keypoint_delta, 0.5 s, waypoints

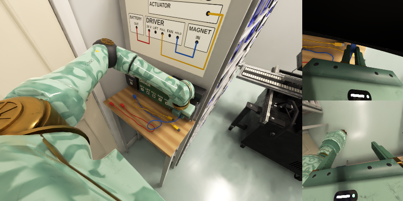R 426 293 -219, 0 100 0, 76 0 -65, 110. L 149 474 368, 21 95 24, 76 0 -65, 14. Base. Head 41 45. Camera 552, 0 71 71, 100 0 0

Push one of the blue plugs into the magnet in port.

R500500500 L509500511489500509511500491 B500500500
